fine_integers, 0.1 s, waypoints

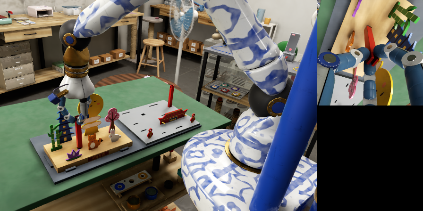R 443 329 919, 10 -1 -100, 100 1 10, 9, tips 0 -10 145, 13 7 147, -12 6 147. Base. Camera -202 575 1334, 67 -57 -47, -61 -79 9
44313,32909,91941,21590,21689,895,884,0,-954,14510,1313,669,14656,-1158,590,14678,0,0,0

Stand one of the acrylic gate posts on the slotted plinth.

44356,32915,91938,21560,21638,960,0,0,-404,14267,-84,264,13956,184,188,14021,7,9,-5
